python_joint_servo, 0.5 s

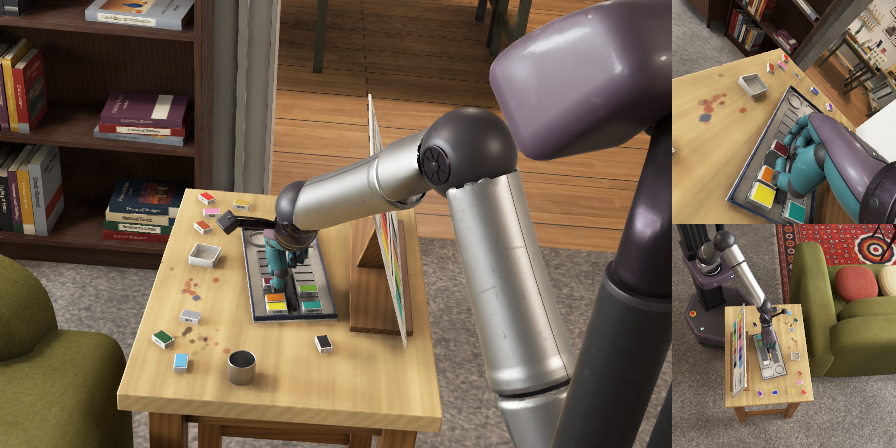R joints -7 37 0 90 -40 24 59, 661 41 22, 0 0 -100, 95 -32 0, 10, tips 18 29 107, 17 66 109, 6 44 74, -10 40 66, -21 39 60. Torso joints 544. Base. Camera -326 554 818, 72 -45 -52, -48 -87 9
arm.servo_j([-0.127, 0.645, -0.001, 1.568, -0.696, 0.421, 1.024])
arm.gripper.move(0.010)
arm.move_thumb(0.018, 0.029, 0.107)
arm.move_index(0.017, 0.066, 0.109)
arm.move_middle(0.006, 0.044, 0.074)
arm.move_ring(-0.010, 0.040, 0.066)
arm.move_little(-0.021, 0.039, 0.060)
torso.move(0.544)
base.move(0.000, 0.000, 0.000)

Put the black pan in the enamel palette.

arm.servo_j([-0.246, 0.408, -0.132, 1.958, -0.812, 0.238, 1.122])
arm.gripper.move(0.022)
arm.move_thumb(0.016, 0.021, 0.106)
arm.move_index(0.017, 0.072, 0.108)
arm.move_middle(0.006, 0.043, 0.075)
